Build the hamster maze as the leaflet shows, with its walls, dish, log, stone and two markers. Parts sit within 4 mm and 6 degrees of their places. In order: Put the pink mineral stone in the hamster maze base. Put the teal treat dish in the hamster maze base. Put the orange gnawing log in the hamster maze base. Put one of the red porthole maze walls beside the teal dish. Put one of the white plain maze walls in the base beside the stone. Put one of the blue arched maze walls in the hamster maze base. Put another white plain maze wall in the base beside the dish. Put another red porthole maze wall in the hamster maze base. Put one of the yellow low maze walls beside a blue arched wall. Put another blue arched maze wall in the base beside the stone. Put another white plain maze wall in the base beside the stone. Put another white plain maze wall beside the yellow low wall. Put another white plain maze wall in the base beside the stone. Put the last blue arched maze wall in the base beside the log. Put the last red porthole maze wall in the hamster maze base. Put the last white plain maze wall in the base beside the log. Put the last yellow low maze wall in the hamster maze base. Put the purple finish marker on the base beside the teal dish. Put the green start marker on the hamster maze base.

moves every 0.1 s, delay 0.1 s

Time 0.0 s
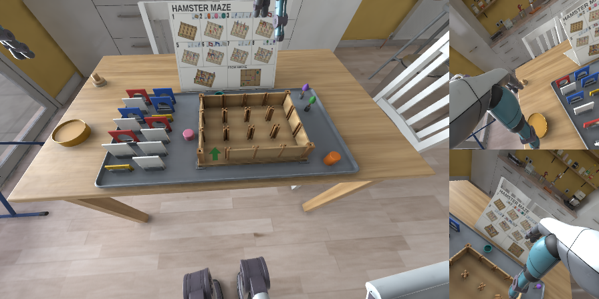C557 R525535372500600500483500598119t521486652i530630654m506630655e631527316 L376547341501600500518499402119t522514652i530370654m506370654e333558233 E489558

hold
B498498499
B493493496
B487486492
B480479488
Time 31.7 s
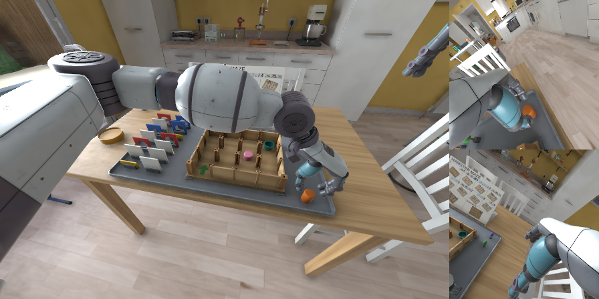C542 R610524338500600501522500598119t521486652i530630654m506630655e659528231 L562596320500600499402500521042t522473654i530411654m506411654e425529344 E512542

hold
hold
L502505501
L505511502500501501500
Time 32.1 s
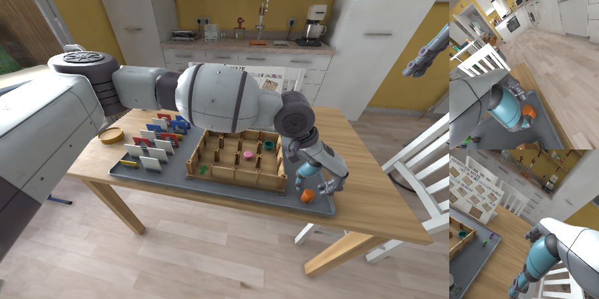C542 R610524338500600501522499598119t521486652i530630654m506630655e659528231 L562596320500600499402500521042t522473654i530411654m506411654e425529344 E512542

L504516501
L502517500t500498500m500501500
L500515500m499500500
L499511500t500495499i500502500m500501500
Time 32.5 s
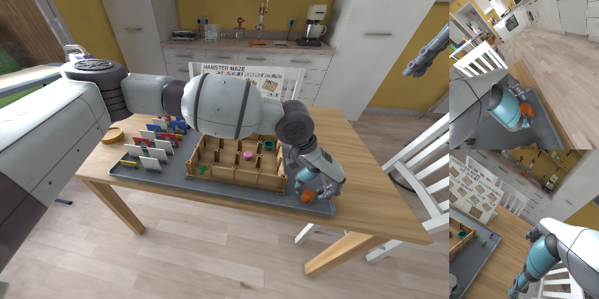C542 R610524338500600501522500598119t521486652i530630654m506630655e659528231 L563603320499600499402499522041t522473654i530411654m506411654e427532344 E512542

L500506500t500498500i500500501e501500500
Li500503500m500503500
Lt500496500i500502500m500501500
Lt499500500
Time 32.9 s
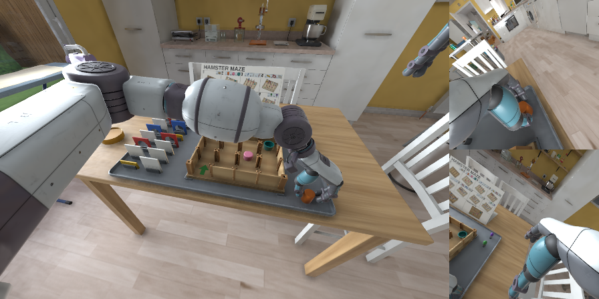C542 R610524338500600501522499598119t521486652i530630654m506630655e659528231 L564605320499600499402499522037t522470653i530413655m506413654e427533344 E512542

Lt500497500i500504500m500503500
Lt500496500i500505500m500505500
Li500505500
L500501500t500495500i500505500m500505500
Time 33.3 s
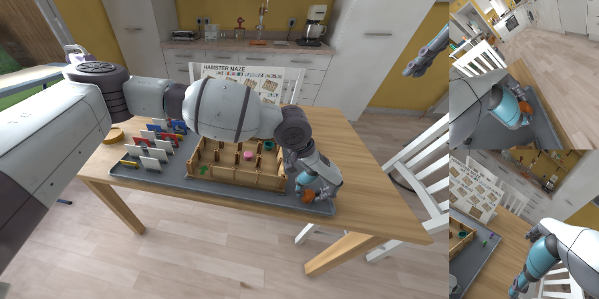C542 R610524338500600501522499598119t521486652i530630654m506630655e659528231 L563605320499600499402499522029t522466653i530418655m506417654e427533344 E512542

Lt499500500i500501500m500505500
Li500501500m500501500
Lt500495498i500503499
Lt501490498i500505499m500501499
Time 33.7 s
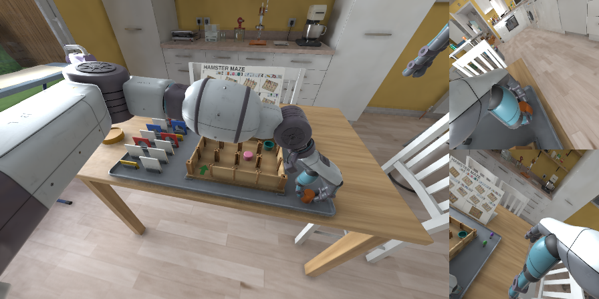C542 R610524338500600501522499598119t521486652i530630654m506630655e659528231 L564605320499600499402499522027t521466654i530419655m506419655e427534344 E512542

Lt501490498
Li500505499m500503499
Li500506498
hold
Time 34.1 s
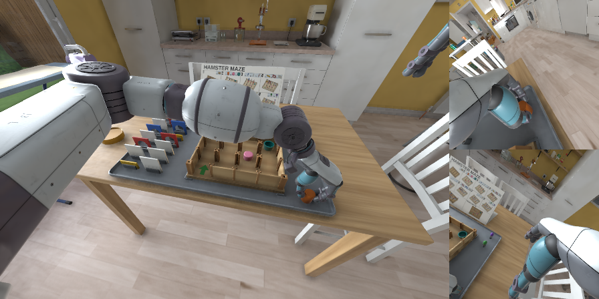C542 R610524338500600501522499598119t521486652i530630654m506630655e659528231 L563605320499600499402499522024t522464653i530420655m505419655e427534344 E512542

hold
L500491500
L500481500t501491498
L500469500
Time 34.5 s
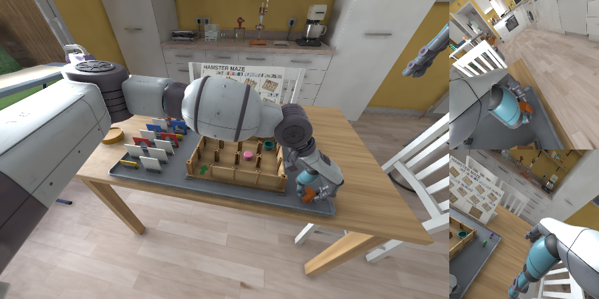C542 R610524338500600501522500598119t521486652i530630654m506630655e659528231 L563603320499600499402499522024t522464653i530421654m505419655e427533344 E512542

L499462500m501503499e497479499
L495462502e494477498
L490466505e488482497
L477475510t501490498i499506499m500504499e476489495
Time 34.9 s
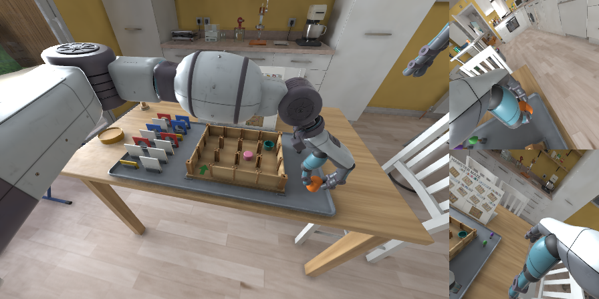C541 R610523338500600501522499598119t521486652i530630654m506630655e659528231 L562588321499600500402499521024t522464653i530421654m506419655e425525344 E512542

L465482515
L455490520t501489497i500507498m500504498
L451496522i500508498e453506488
L450499522e451504485
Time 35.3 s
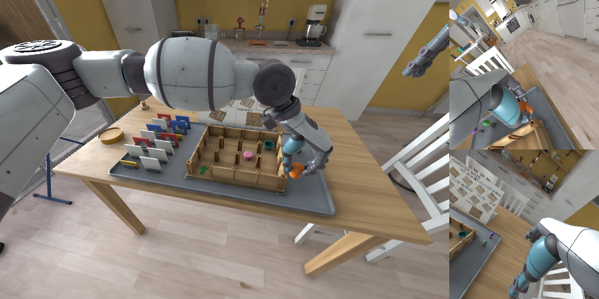C542 R610524338500600501522499598119t521486652i530630654m506630655e659528231 L546581328500600499402500521023t522463653i530421655m506419654e411523341 E512542

L450500522e453505483
L450500522e456507482
L450502522e458508481
L450502522e461507480
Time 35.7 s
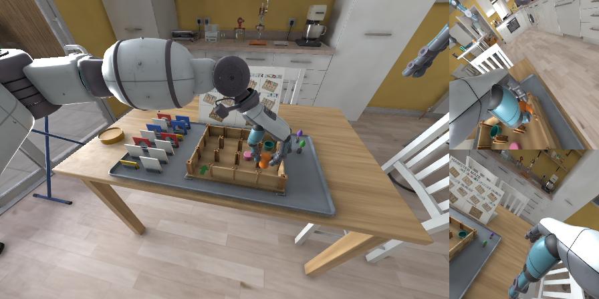C541 R610524338500600501522499598119t521486652i530630654m506630655e659528231 L525581337500600499402500522023t522463653i530421655m506419654e390526334 E512542

L451501522e463506479
L453502520e466507479
L458503519e472505481
L469506514
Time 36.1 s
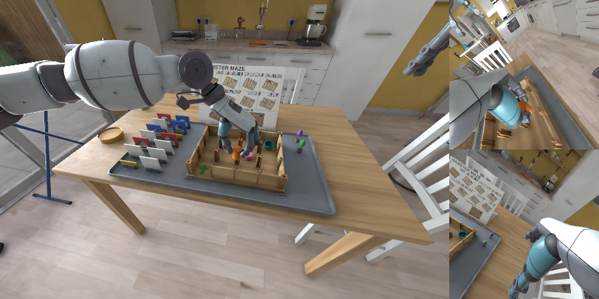C542 R610523338500600501522499598119t521486652i530630654m506630655e659528231 L505581346500600499402500522023t522463653i530421655m506419654e373529325 E512542

L480507509
L491506505
hold
hold
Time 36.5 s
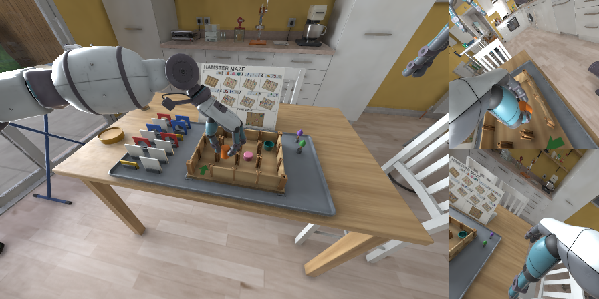C542 R610524338500600501522499598119t521486652i530630654m506630655e659528231 L497584350500600499402500522023t522463653i530421655m506419654e367531320 E512542

hold
L500507499
L500516499
L499524499499500500500
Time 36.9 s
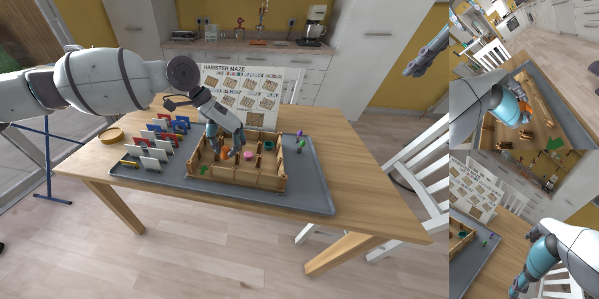C541 R610524338500600501522499598119t521486652i530630654m506630655e659528231 L497586350499600499402500522023t522463653i530421655m506419654e367532320 E512542

L500527500e499509500
L500526500e500507500
L500522500
L500517500
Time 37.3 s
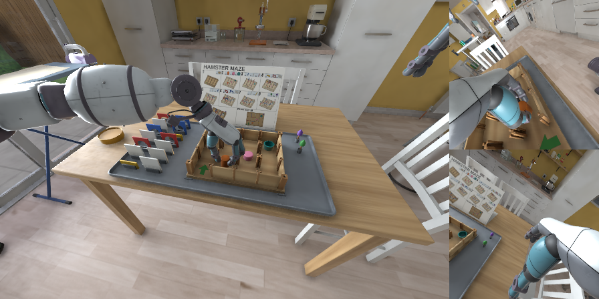C542 R610524338500600501522499598119t521486652i530630654m506630655e659528231 L497596349499600498402500522023t522463653i530421655m506419654e367536320 E512542

L500513500t501492498i499505498m500503499
L500507500t500497500i500502500m500501500
L500503500t500501500i500499500m500499500
L500501500
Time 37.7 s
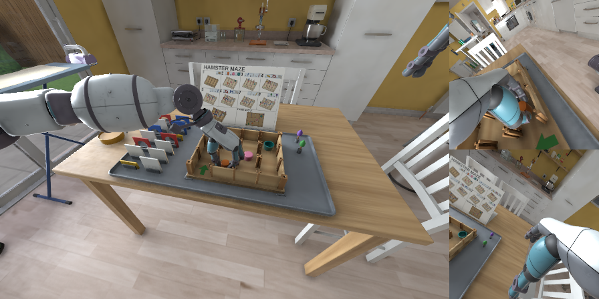C542 R610524338500600501522500598119t521486652i530630654m506630655e659528231 L497601349499600498402500522025t522464653i530420655m506419654e367538320 E512542

Lt500501500i500499500m500499500
Li500499500m500499500
Lt500503500i500497500m500497500
Lt500504500i500495500m500495500
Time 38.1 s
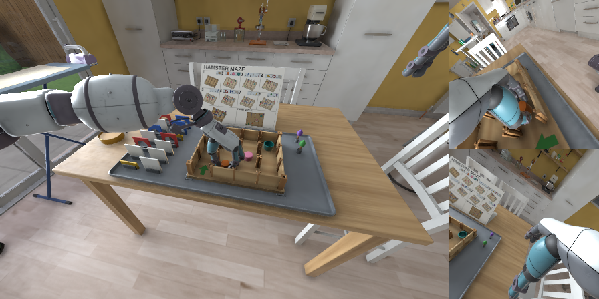C542 R610524338500600501522499598119t521486652i530630654m506630655e659528231 L497601350499600498402500522028t521466653i530419655m506417654e367539320 E512542

Li500496500m500497500
Li500497500
L500499500
L500492500
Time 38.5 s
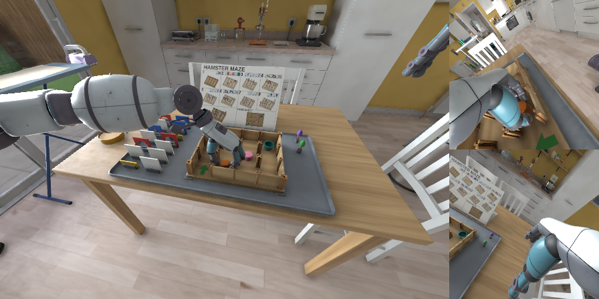C542 R610524338500600501522499598119t521486652i530630654m506630655e659528231 L497601350499600498402500522035t521469653i530414655m506413654e367539320 E512542

L500483500t500497500i500502500m500501500
L500472500500499500500t500494500i500506500m500505500e498486499
L498466501500496500500i500509500m500508500
L492469504500491500500t500495500i500506500m500510500
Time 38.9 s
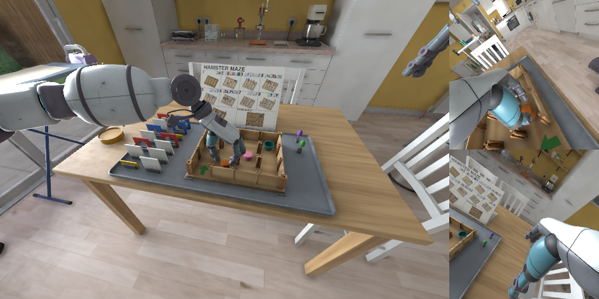C542 R610524338500600501522500598119t521486652i530630654m506630655e659528231 L497593350500600498402500520029t521466653i530417655m506416654e367536320 E512542

L485478509500486500500t500496500i500506500m500505500
L479486514500482500500t500496500m500504500
L475492516500481500500t500498499i500503499m500501500e479492481
L474495517501482499500t500494498i500505498m500503499e478493479
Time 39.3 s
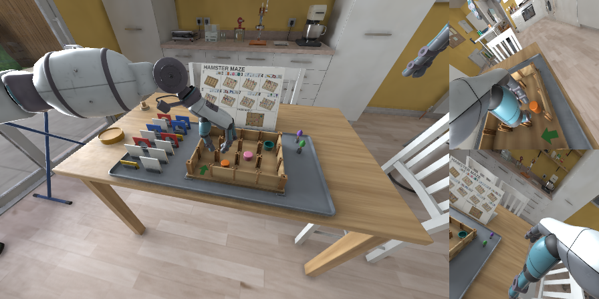C542 R610524338500600501522499598119t521486652i530630654m506630655e659528231 L490584354500600498400500498017t522461653i530424655m506424654e361531315 E512542

L474496517501482499500t500499500i500501500m501500500
L473498517501481500500t500496500i500502500m500501500
L473500517501481500500t500494498i499503499m500502499
L473501517501482500500t500501500i500498500m500500501
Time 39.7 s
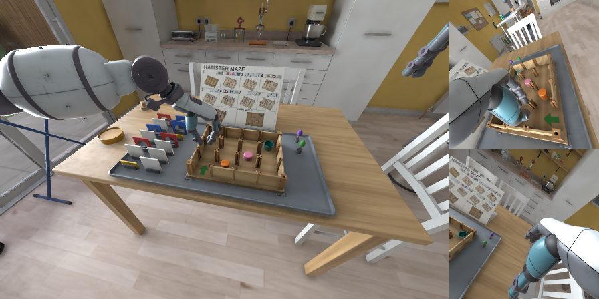C541 R610524338500600501522499598119t521486652i530630654m506630655e659528231 L479583362501600499404501471011t522458653i530427654m506425654e352529307 E512542

L473501517500482500500
L474500517500482500500m500499501
L474500517501482500500t500502501e488498485
L473500517501481500500e490497486
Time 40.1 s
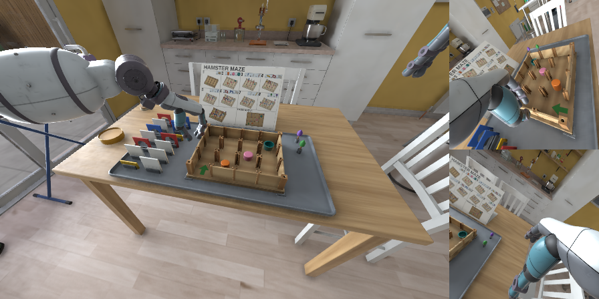C542 R610524338500600501522499598119t521486652i530630654m506630655e659528231 L468583369501600500416501446013t521459653i530425654m506425655e346530300 E512542

L473500516501481500500e491499487
L474499517501482500500e490500487
L474501517501482500500e493501490
L473501517501481500500e493500490
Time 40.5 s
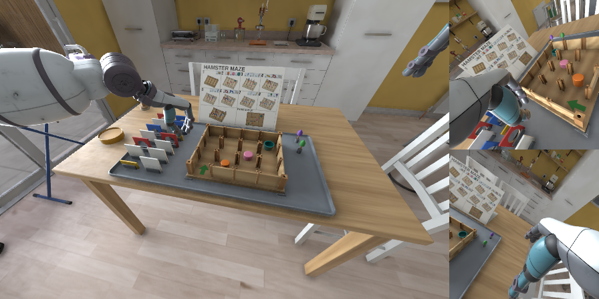C541 R610523338500600501522499598119t521486652i530630654m506630655e659528231 L456582377502600501434502425014t521459653i530425654m506425655e342529294 E512542

L474502517501481500500
L474502517501482501500
L474504516501482501500
L477507515500483500500
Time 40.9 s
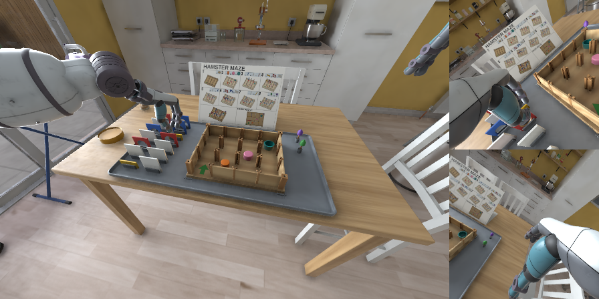C542 R610523338500600501522499598119t521486652i530630654m506630655e659528231 L445583384502600502457503410014t521459653i530425654m506425655e339529290 E512542

L481510513500485500500
L488511508501488501500
L494510504501492501500
L498506501
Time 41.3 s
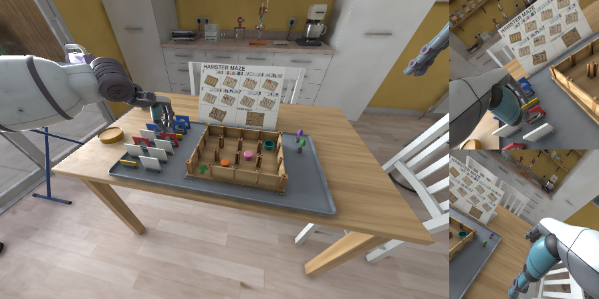C542 R610523338500600501522499598119t521486652i530630654m506630655e659528231 L438587389502600503477503403014t521459653i530425654m506425655e339530289 E512542

L500502500500499500500
hold
hold
L500510501500500501500
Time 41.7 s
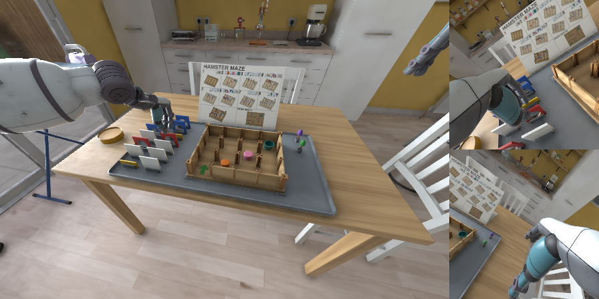C542 R610523338500600501522499598119t521486652i530630654m506630655e659528231 L437588389502600503479503402014t521459653i530425654m506425655e339531290 E512542

L500520501t500498500m500502500
L500522500t500495500i500504500m500505500e501503501
L499517500
L500509500
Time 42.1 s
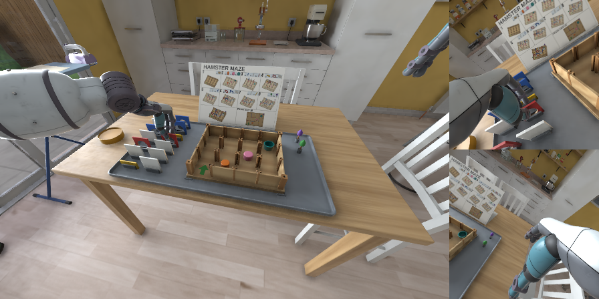C542 R610524338500600501522499598119t521486652i530630654m506630655e659529231 L437596390501600503479503402009t522456653i530426654m506428655e339533290 E512542

Lt500498499i500501499m500502499
Lt500494498i500503499m500502499
Lt500498500i500502501m500502500
Lt500502501m500500501
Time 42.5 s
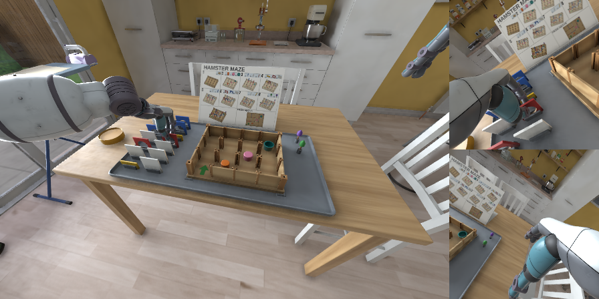C542 R610524338500600501522500598119t521486652i530630654m506630655e659528231 L437598390501600503479503402003t522453652i530430654m506430654e340534291 E512542

Lt500501500i500498500m500501499
Lt501493497i500502498m500503498
Lt501486495i499506496m500505497
Lt501485495i499508497m500505498
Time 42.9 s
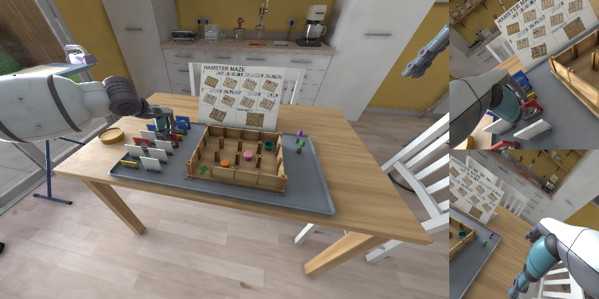C542 R610524338500600501522499598119t521486652i530630654m506630655e659528231 L437598390501600503479503402002t522453652i530430654m506431654e340534291 E512542

hold
Lm501506498
hold
Li500508497
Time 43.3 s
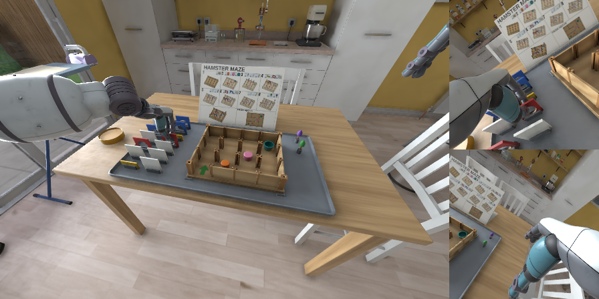C542 R610524338500600501522499598119t521486652i530630654m506630655e659528231 L437598390501600503479503402000t521451652i529431653m506431654e340534291 E512542

hold
L500499500
L500492500
L500483500
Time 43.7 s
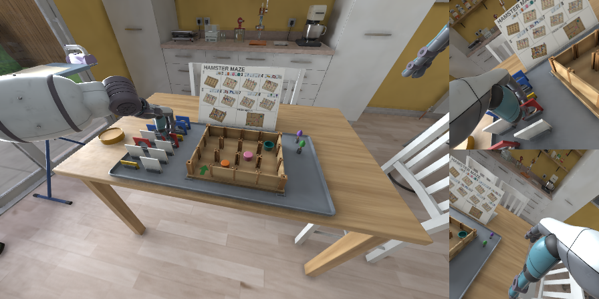C542 R610524338500600501522499598119t521486652i530630654m506630655e659528231 L437597390501600503479503402000t521452652i530431653m506431654e340534291 E512542

L500471500500501500500
L502462499500504500500
L507459499500510500500e500488500
L515461500500515499500e503487504
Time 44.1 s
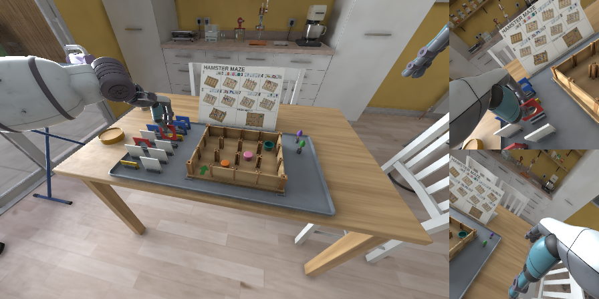C542 R610524338500600501522499598119t521486652i530630654m506630655e659528231 L438584389501600503474503403000t522452652i530431653m506432654e339531290 E512542

L526468499500517499500e508489511
L534477498500518500500
L540486498500518500500
L543493499500518499500
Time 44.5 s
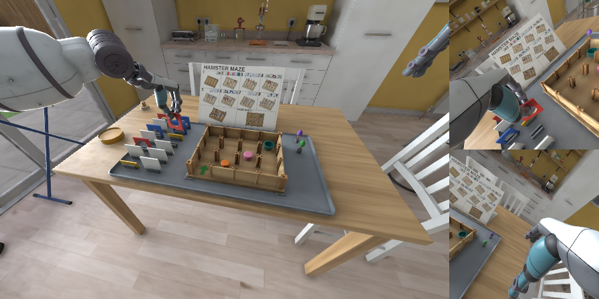C541 R610524338500600501522499598119t521486652i530630654m506630655e659528231 L450571389502600503450504413000t522452652i530431653m506432654e342527294 E512542

L545498499500519499500e520495525
L544500498500519499500
L544500497500518500500
L544500498500518499500
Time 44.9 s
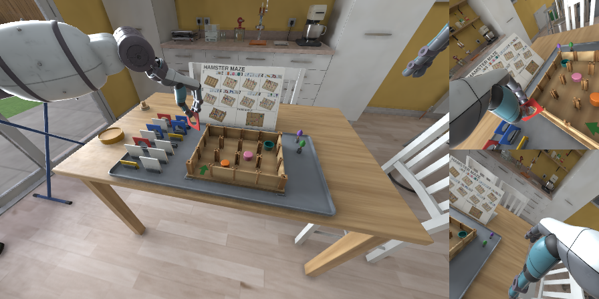C542 R610524338500600501522500598119t521486652i530630654m506630655e659528231 L469570387503600502428504430000t522452652i530431653m506432654e351525305 E512542

L545500498500518499500m500506497e525499525
L544500498500518499500e527498525
L544499498500518499500e529500525
L545500498500518500500
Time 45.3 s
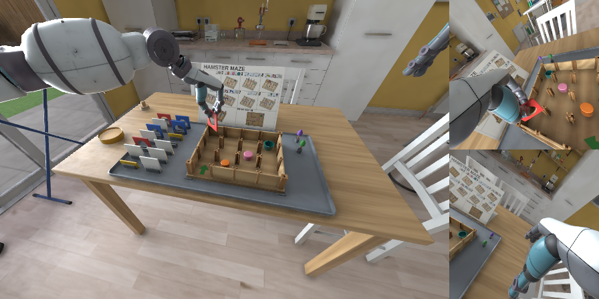C542 R610523338500600501522500598119t521486652i530630654m506630655e659528231 L488570386504600501412504452000t522452652i530431653m506432654e362524316 E512542

L545500498500518500500
L544502498500518499500
L544500499500518499500e538506524
L544500498500518499500e542503524
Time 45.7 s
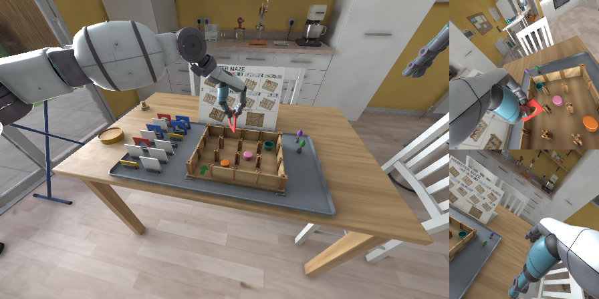C542 R610524338500600500522500598119t521486652i530630654m506630655e659528231 L507570385505600500403505478000t522452652i530431653m506432654e377527327 E512542

L545500498500518499500e543504522
L544502498501518499500e544506520
L541506498500517500500
L536509498500515500500
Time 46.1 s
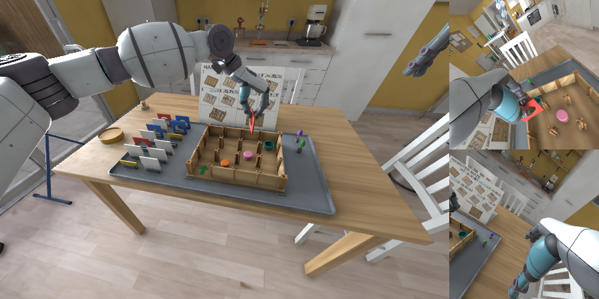C542 R610524338500600501522499598119t521486652i530630654m506630655e659528231 L526571384505600499400505505000t522452652i530431653m506432654e396528336 E512542

L525511499500511500500
L513511499500507500500
L505506500
L501502500501501499500
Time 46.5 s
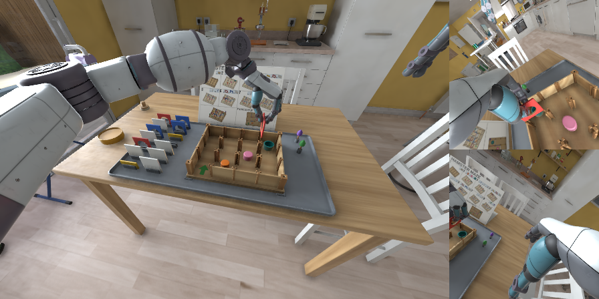C542 R610524338500600500522500598119t521486652i530630654m506630655e659528231 L536575383505600497402505520000t522452652i530431653m506432654e409533341 E512542

hold
L499500500500500500500
hold
hold
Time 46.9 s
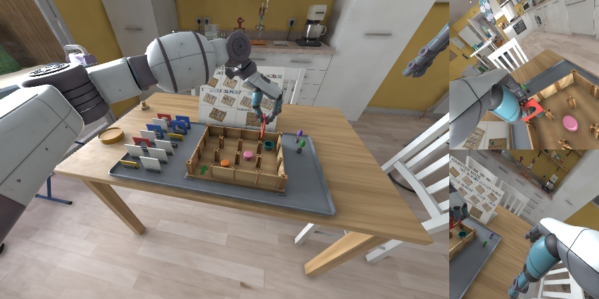C542 R610524338500600501522499598119t521486652i530630654m506630655e659528231 L536575383505600498402505520000t522452652i530431653m506432654e409534341 E512542

L499503500500503499500
L499506500501506498500
L499510500500505499500
L500510500e500502500
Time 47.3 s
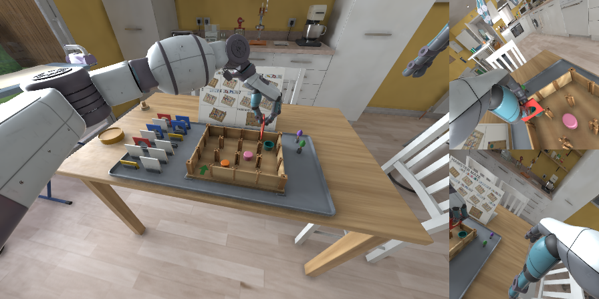C542 R610524338500600501522499598119t521486652i530630654m506630655e659528231 L536577383507600498404507526000t522452652i530431653m506432654e409536341 E512542

L500510499
L500509499
L500505500
hold
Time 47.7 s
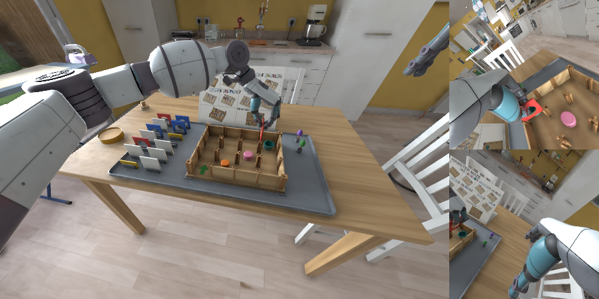C542 R610523338500600501522499598119t521486652i530630654m506630655e659528231 L535580383506600498404507526000t522452652i530431653m506432654e409537341 E512542

hold
hold
L500507500
L500514500
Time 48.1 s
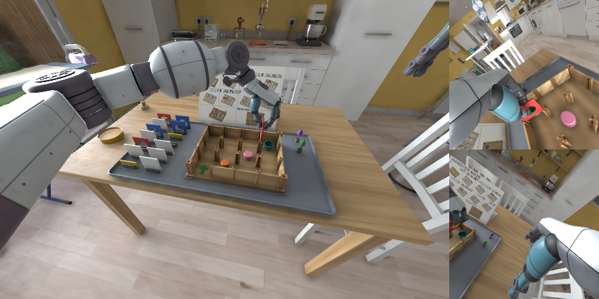C542 R610523338500600501522499598119t521486652i530630654m506630655e659528231 L535581383506600498404507526000t522452652i530431653m506432654e410537341 E512542

L500519500
L500520500
L500519500
L500515500t500490497i500506498m500505498e499504499
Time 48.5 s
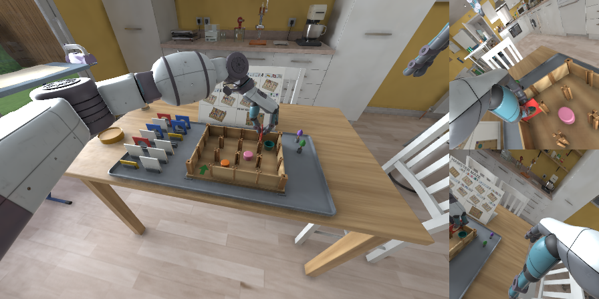C542 R610523338500600501522499598119t521486652i530630654m506630655e659528231 L535589383506600498404507526000t522452652i530431653m506432654e409541341 E512542

L500509500t500497499i500502499m500502499
L500505500t500501500i500499500m500499500
hold
Li500499500m500499500
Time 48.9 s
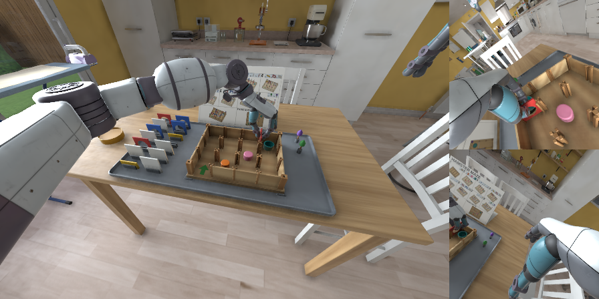C541 R610524338500600501522499598119t521486652i530630654m506630655e659528231 L536593383507600498404507526003t521453652i530430653m506431654e409543341 E512542

Lt500501500i500499500m500499500
L500500500t500502500i500497500m500497500
Lt500503500
hold
